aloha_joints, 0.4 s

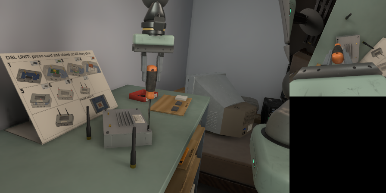R joints 29 14 53 112 -13 60 -96, 448 123 218, 0 0 -100, 81 58 0, 31. Torso joints 476. Base. Camera 228 651 322, 39 -88 -28, -91 -42 4
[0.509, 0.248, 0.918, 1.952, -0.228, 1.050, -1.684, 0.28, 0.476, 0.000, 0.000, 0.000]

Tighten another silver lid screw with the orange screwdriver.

[0.361, 0.209, 0.738, 1.963, -0.163, 1.029, -0.807, 0.20, 0.476, 0.000, 0.000, 0.000]
